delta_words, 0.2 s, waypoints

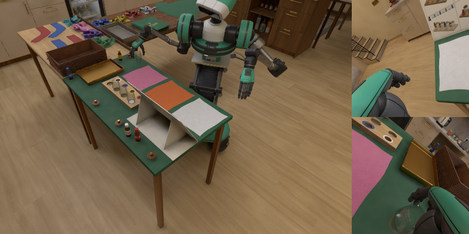R -292 915 1685, 0 100 1, -85 0 -53, 79, tips 15 0 124, 24 94 126, 6 94 125, -10 40 66, -22 39 59. L 398 799 1067, 0 100 0, 27 0 96, 96, tips 15 12 123, 21 -106 124, 4 -106 125, -12 -107 122, -28 -104 102. Base. Camera 1792, 1 69 72, 100 -2 0

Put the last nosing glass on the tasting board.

R right 1 close 3t500502500i500498500m500497500r500500499l500500500 L right 0 B500500500
